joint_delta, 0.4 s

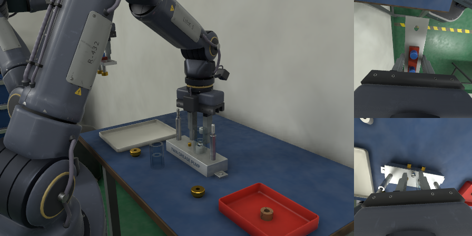R joints -46 40 -17 91 -7 61 6, 433 18 55, 0 0 -100, 49 -87 0, 30. L joints -49 -25 -57 92 -41 97 -91, 265 485 196, 0 0 -100, -98 -22 0, 43. Torso joints 380. Base. Camera 130 -674 367, 31 89 -33, 94 -34 -3

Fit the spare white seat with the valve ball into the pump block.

R504507501507500485499493 L500501501498500502500482
